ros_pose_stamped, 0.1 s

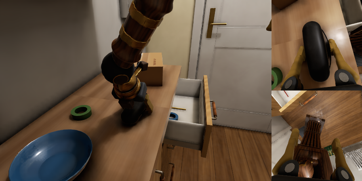R 365 12 409, 0 0 -100, 0 -100 0, 100. L 478 488 195, 41 -40 -82, -70 -72 0, 69. Camera 60 688 486, 81 -38 -45, -45 -89 -4
right_pose: {position: {x: 0.3647, y: 0.0125, z: 0.4092}, orientation: {x: 1.000, y: 0.001, z: -0.001, w: 0.002}}
right_gripper: {position: 0.1000}
left_pose: {position: {x: 0.4785, y: 0.4882, z: 0.1949}, orientation: {x: 0.884, y: -0.359, z: 0.276, w: 0.112}}
left_gripper: {position: 0.0685}

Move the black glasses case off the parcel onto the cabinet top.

right_pose: {position: {x: 0.3648, y: 0.0124, z: 0.4091}, orientation: {x: 1.000, y: 0.001, z: 0.000, w: 0.001}}
left_pose: {position: {x: 0.4785, y: 0.4881, z: 0.1941}, orientation: {x: 0.884, y: -0.359, z: 0.277, w: 0.112}}
left_gripper: {position: 0.1000}
